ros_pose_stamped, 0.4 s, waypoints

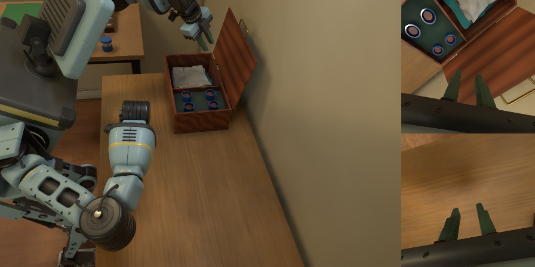R 391 -187 140, 0 0 -100, 1 100 0, 32. L 662 157 331, 48 4 -87, 67 62 40, 26. Base. Camera 407 -810 959, 18 64 -74, 98 -19 7
right_pose: {position: {x: 0.3912, y: -0.1868, z: 0.1398}, orientation: {x: -0.007, y: -1.000, z: 0.001, w: 0.001}}
right_gripper: {position: 0.0318}
left_pose: {position: {x: 0.6621, y: 0.1566, z: 0.3307}, orientation: {x: 0.415, y: 0.874, z: 0.125, w: 0.217}}
left_gripper: {position: 0.0264}
base: {forward: 0.0000, left: 0.0000, turn_left: 0.000}

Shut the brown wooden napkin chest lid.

right_pose: {position: {x: 0.3911, y: -0.1867, z: 0.1398}, orientation: {x: -0.007, y: -1.000, z: 0.001, w: 0.002}}
left_pose: {position: {x: 0.7154, y: 0.1935, z: 0.3804}, orientation: {x: 0.552, y: 0.751, z: 0.233, w: 0.277}}
base: {forward: 0.0000, left: -0.0002, turn_left: 0.000}
